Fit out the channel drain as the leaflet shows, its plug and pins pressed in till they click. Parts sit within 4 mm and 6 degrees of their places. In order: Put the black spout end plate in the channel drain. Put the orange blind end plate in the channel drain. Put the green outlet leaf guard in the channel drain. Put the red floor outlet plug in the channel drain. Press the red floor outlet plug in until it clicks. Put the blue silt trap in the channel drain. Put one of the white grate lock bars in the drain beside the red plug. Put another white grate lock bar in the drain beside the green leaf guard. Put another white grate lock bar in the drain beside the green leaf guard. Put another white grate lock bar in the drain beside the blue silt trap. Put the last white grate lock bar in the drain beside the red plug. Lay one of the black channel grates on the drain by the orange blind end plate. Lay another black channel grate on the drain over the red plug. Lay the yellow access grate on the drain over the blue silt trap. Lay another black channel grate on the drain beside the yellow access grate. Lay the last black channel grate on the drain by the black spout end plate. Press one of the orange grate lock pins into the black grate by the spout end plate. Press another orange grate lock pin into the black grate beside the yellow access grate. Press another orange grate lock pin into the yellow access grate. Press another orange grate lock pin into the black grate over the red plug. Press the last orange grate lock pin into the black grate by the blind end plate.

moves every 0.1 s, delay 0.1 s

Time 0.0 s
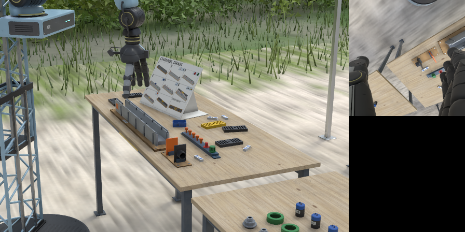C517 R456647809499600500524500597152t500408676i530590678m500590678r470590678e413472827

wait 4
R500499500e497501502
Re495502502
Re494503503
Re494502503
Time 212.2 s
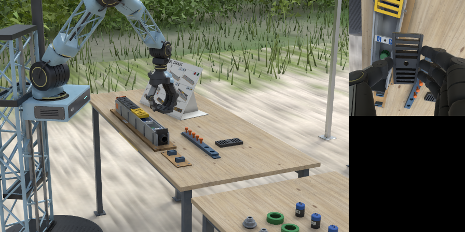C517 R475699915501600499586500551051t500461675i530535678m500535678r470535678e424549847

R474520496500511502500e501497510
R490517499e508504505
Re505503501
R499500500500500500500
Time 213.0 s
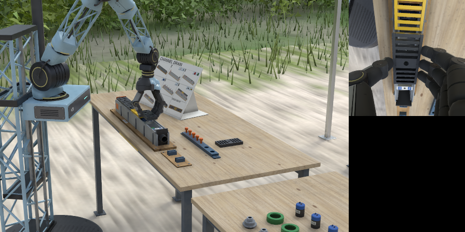C517 R465705913499600499592501539051t500461675i530535678m500535678r470535678e424548850

R500504500498500501500
R500505500
R500506500499500501500
R500505500
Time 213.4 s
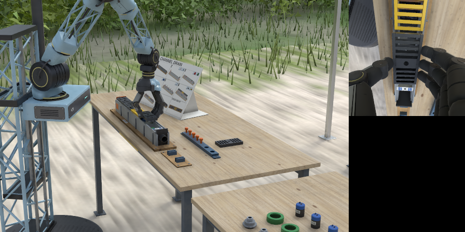C517 R465707913498600498592503539051t500461675i530535678m500535678r470535678e426549851

R501505500
R500504500
R500504500
R500504500
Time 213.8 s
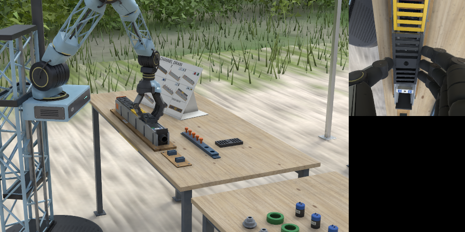C517 R465709913497600497592504539051t500461675i530535678m500535678r470535678e428551852

R500503501
R501501502
R501500502500500499500
R500501501501500498500
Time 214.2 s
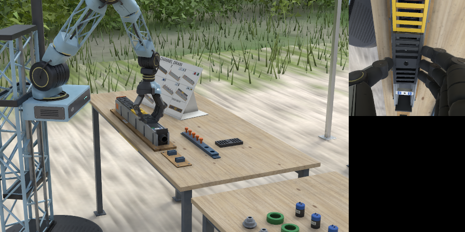C517 R465710914497600497592504539051t500461675i530535678m500535678r470535678e429551852

R499501500502500497500
R499501499502500496500
R499500499
R499500500
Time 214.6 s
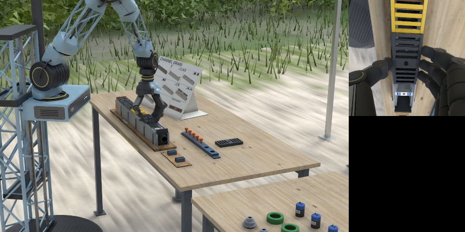C517 R465711914502600499592499539051t500461675i530535678m500535678r470535678e427549854

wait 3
Rt500509498i500495499m500496499r500495499
Rt500501500i500499500m500499500r500499500
Rt500499500i500501500m500501500r500501500
hold
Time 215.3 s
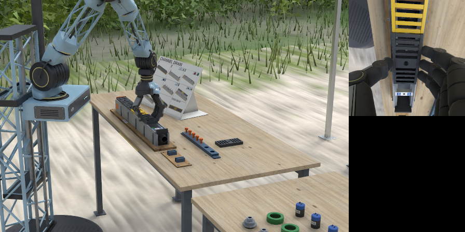C517 R465711914502600499592498539052t500459676i530535678m500535678r470535678e427549854

Rt500499500i500501500m500501500r500501500
R500498500i500501500m500501500r500501500
R501489499500502500500t500496500i500505500m500505500r500505500e492495495
R505479498500505500500t500492500i500509500m500509500r500510500e485492492
R521476492500511499500t500489500i500512500m500512500r500512500e487494490
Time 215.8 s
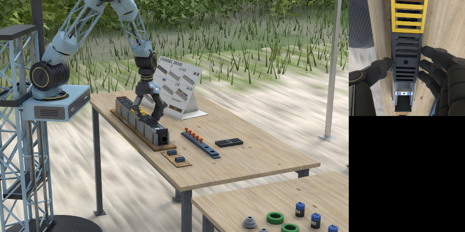C517 R465709914502600499593499538056t500458676i530537678m500537678r470537678e426548853

R540480486500518500500i500510500m500510500r500510500
R554489480500524500500t500495500
R561495477501527500500
R562499477500527500500e522518493
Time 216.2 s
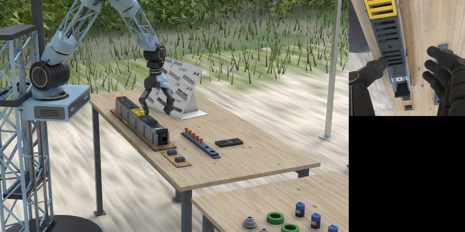C517 R478701909502600499599498516077t500448676i530549678m500549678r470549678e424548850

R563502477500527500500i500501500e525521494
R563505477500527499500e527522497
R563505477500527498500e527522500
R563506477500527498500e528524502
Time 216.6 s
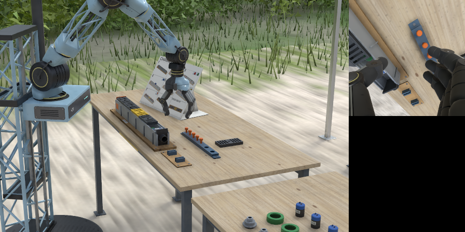C517 R504702900501600499598499478078t500448676i530550678m500550678r470550678e434556847

R563508477500527499500e529526504
R563510478499527499500e531529505
R563512478499527499500e531532506
R562516478499527498500e532535508
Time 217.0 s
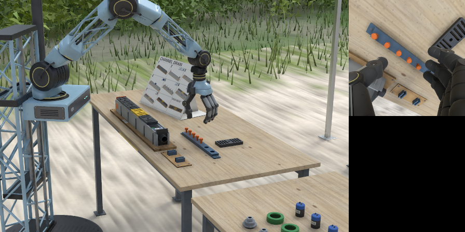C517 R529704891500600499582499443079t500448676i530550678m500550678r470550678e446567847

R560519479499526498500e532538509
R554526481499525498500
R545533483500524498500
R528535490500518498500
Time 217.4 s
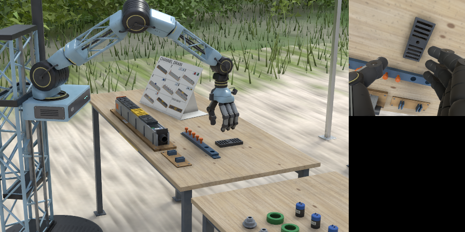C517 R555714882500600498553498415079t500448676i530550678m500550678r470550678e462587851

R513530496499511499500
R503517500499505499500
hold
R500500500
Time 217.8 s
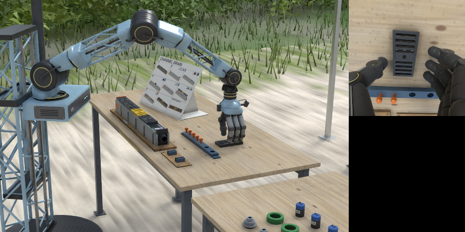C517 R560724880500600497540498408079t500448676i530550678m500550678r470550678e466593853

hold
hold
hold
R499505501500501499500t500502500i500498500m500498500r500498500
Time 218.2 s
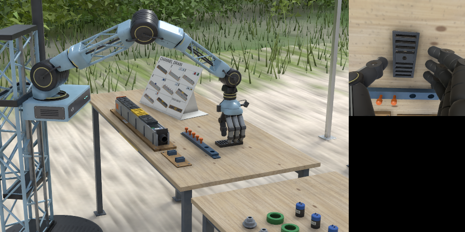C517 R560724880501600497540497408079t500448676i530550678m500550678r470550678e466593853

R499511503t500505500i500495500m500495500r500495500
R499514504500501500500
R499512503500501500500t500505500i500495500m500495500r500495500
R499508501t500505500i500495500m500495500r500495500
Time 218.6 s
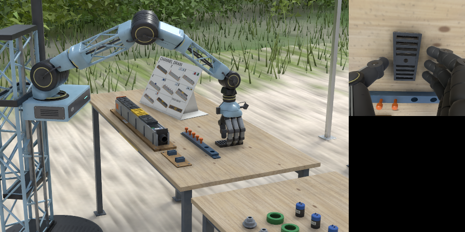C517 R560728881501600497539497408071t500451676i530546678m500546678r470546678e467595854

R500506500t500505500i500495500m500495500r500495500
R500503500t500505500i500495500m500495500r500495500
Rt500505500i500495500m500495500r500495500
Rt500505500i500495500m500495500r500495500
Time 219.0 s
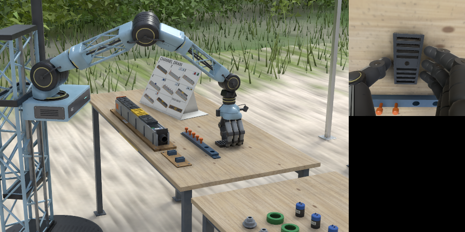C517 R560730881501600497538497408062t500455676i530541678m500540678r470541678e467596854

Rt500505500i500495500m500495500r500494500
Rt500505500i500495500m500495500r500494500
Rt500505500i500495500m500495500r500494500
Rt500501500i500495500m500495500r500499500
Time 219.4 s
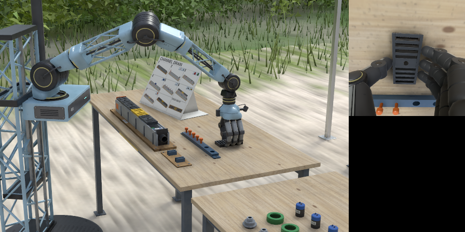C517 R560730881501600498538497408054t500458676i530536678m500535678r470535679e467596854

Rt500503499i500499499m500499499r500498499
Rt500510498i500497499m500497499r500496499
Rt500516497i500495499m500495499r500493498
Rt500517497i500493499m500494499r500492498
Rm500493499
Ri500492498r500491498
hold
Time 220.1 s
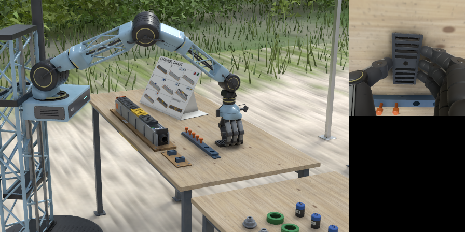C517 R560730881501600498538497408051t500460676i530534678m500534678r470533678e467596854

hold
R499489499500496500500e496495495
R495476500500491500500e491486491
R484462500500483500500e481471487
R470457502500476500500e473461485
R456460503500472500500e466456481
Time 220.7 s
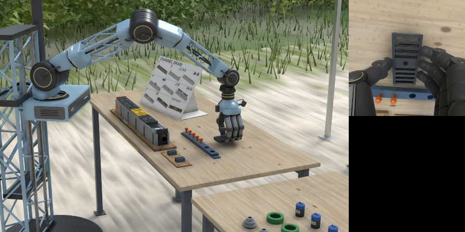C517 R558722881502600498549497413051t500460676i530534678m500534678r470533678e463590851

R446467503501470501500
R440475504501470501500
R438480504501470502500
R437483504500470502500e463468482
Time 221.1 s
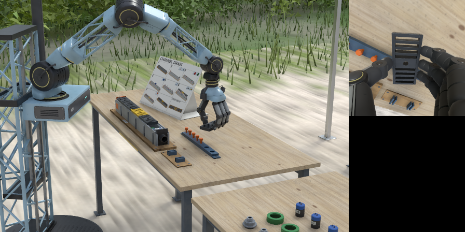C517 R535707883503600500583497444051t500460676i530534678m500534678r470533678e445568843

R437485504500470502500e463472481
R436488504501470502500e463474483
R436490504501470502500e463476485
R436492504500469502500e464478487
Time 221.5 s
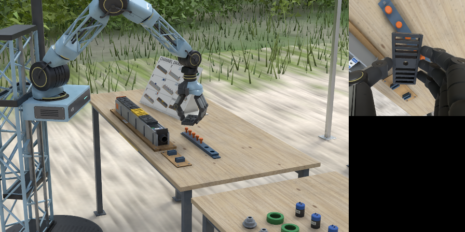C517 R512702884502600500597498477051t500460676i530534678m500534678r470533678e433560838

R436494504500470502500e465480488
R438498504500471502500e469484490
R444503503500473502500e476488491
R461512503500480502500e491498493
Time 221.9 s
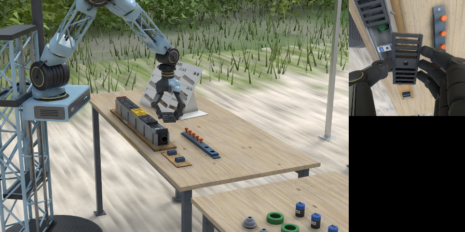C517 R484700885501600500597499524051t500460676i530534678m500534678r470533678e417549833

R479517502500488502500
R493514501
R498505500501498501500
hold
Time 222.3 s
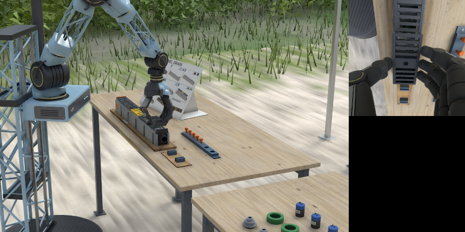C517 R476705886499600500592501538051t500460676i530534678m500534678r470533678e418551832

R500500500
hold
hold
hold
